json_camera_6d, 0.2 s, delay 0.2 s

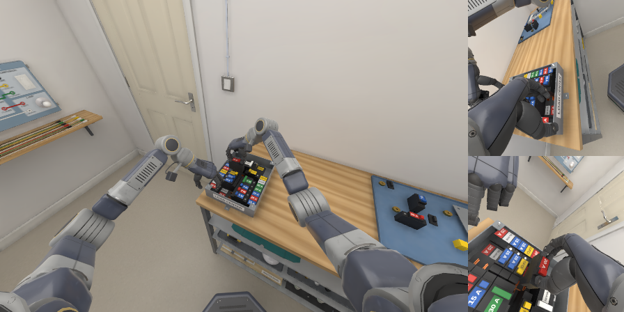R 11 18 752, -1 73 68, -89 -31 32, 38, tips 15 18 124, 24 72 125, 6 72 125, -10 43 56, -22 42 51. L -105 126 648, 0 73 68, -100 1 -2, 53, tips 15 -13 125, 24 -80 126, 7 -81 126, -9 -40 66, -21 -39 59. Base. Head -3 43. Camera 673, 0 -73 -68
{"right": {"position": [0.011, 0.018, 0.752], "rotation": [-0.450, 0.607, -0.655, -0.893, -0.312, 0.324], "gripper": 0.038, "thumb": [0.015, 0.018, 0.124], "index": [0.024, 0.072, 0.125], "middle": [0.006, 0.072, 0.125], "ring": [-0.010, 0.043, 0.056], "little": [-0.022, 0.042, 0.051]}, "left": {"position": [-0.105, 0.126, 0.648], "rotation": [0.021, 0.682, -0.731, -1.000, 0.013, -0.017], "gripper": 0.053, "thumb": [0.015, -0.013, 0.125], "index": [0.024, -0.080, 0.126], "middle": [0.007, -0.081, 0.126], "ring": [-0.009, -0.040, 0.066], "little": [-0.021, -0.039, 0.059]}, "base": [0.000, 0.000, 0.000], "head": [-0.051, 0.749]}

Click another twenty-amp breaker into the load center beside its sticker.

{"right": {"position": [0.009, 0.054, 0.785], "rotation": [-0.443, 0.615, -0.653, -0.897, -0.314, 0.313], "gripper": 0.024, "thumb": [0.016, 0.034, 0.122], "index": [0.023, 0.064, 0.124], "middle": [0.006, 0.062, 0.123], "ring": [-0.010, 0.043, 0.056], "little": [-0.022, 0.042, 0.051]}, "left": {"position": [-0.105, 0.126, 0.648], "rotation": [0.021, 0.682, -0.731, -1.000, 0.013, -0.017], "gripper": 0.053, "thumb": [0.015, -0.012, 0.125], "index": [0.024, -0.080, 0.126], "middle": [0.007, -0.081, 0.125], "ring": [-0.010, -0.040, 0.065], "little": [-0.021, -0.039, 0.059]}, "base": [0.000, 0.000, 0.000], "head": [-0.051, 0.749]}
